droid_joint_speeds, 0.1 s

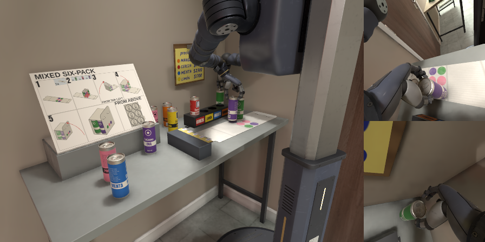R joints 55 11 -37 45 10 -64 46, 749 -224 955, 0 0 -100, 92 -40 0, 59, tips 15 9 124, 24 83 125, 6 84 125, -10 40 66, -22 39 60. L joints 65 -11 -79 39 100 -79 -90, 492 -143 948, 0 0 -100, 68 73 0, 46, tips 15 -15 124, 24 -75 125, 6 -76 125, -10 -43 56, -22 -41 51. Torso joints 832. Base. Camera -522 622 1254, 86 -38 -33, -41 -91 -3

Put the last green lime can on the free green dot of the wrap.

[-0.05, -0.03, -0.02, -0.14, -0.04, 0.16, 0.04, 0.65, 0.003, 0.031, 0.001, 0.000, -0.033, 0.001, 0.000, -0.044, 0.001, 0.000, 0.000, 0.000, 0.000, 0.000, 0.000, 0.00, -0.11, -0.11, -0.24, 0.11, 0.05, -0.15, 0.68, 0.000, 0.000, 0.000, 0.000, 0.000, 0.000, 0.000, 0.000, 0.000, 0.000, 0.000, 0.000, 0.000, 0.000, 0.000, -0.003, 0.000, 0.000, 0.00]
